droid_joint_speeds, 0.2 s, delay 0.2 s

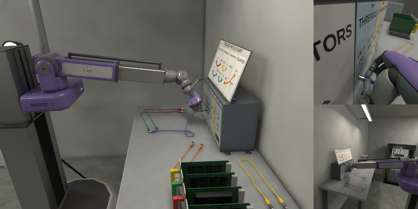R joints -5 80 232 -45 -61 119, 865 -49 76, 50 2 -86, 3 -100 -1, 0, tips 14 39 104, 19 57 103, 7 33 70, -8 29 64, -17 31 57. Torso joints 704. Base. Camera 628 -1193 589, -2 93 -37, 100 0 -5

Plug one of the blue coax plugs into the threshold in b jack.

[-0.01, 0.00, -0.030, -0.01, -0.03, 0.04, 1.00, -0.018, -0.055, 0.055, -0.018, 0.055, 0.058, 0.000, 0.000, 0.000, 0.000, 0.000, 0.000, 0.000, 0.000, 0.000, 0.000, 0.000, 0.000, 0.00]
